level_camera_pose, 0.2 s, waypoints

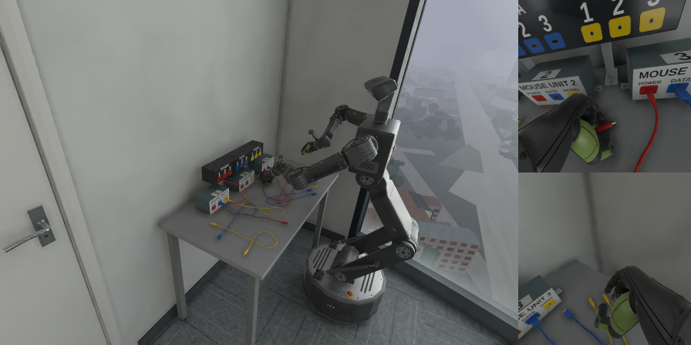R 325 712 1696, -63 77 11, 18 0 98, 11, tips 17 29 106, 18 65 108, 7 44 74, -10 40 66, -22 39 60. L 83 861 1522, 6 91 40, 99 0 -15, 10, tips 18 -30 106, 18 -65 108, 6 -43 74, -10 -40 66, -22 -39 60. Base. Camera 1609, 2 46 89, 100 -5 0
R581678674437577511518500598011t500500500i500500500m500500500r500500500l500500500 L521715631506591540599500485010t500500500i500500500m500500500r500500500l500500500 B500500500

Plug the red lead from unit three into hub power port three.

R581678674437577512519500598010l500500499 L521716631506591540599500485008t500498500i500503500m500500499
